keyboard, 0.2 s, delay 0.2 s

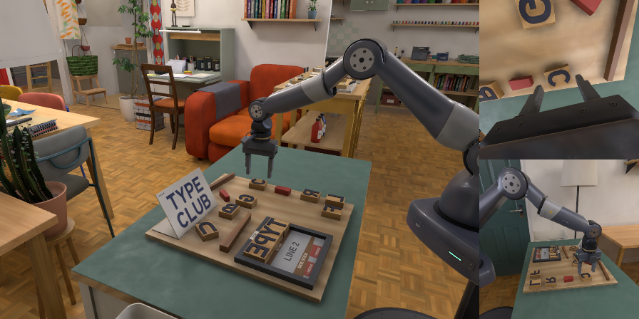R 76 469 999, 0 100 0, -94 0 35, 66. Base. Camera 540, 1 39 92, 100 -2 0

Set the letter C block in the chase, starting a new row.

> f9 s1
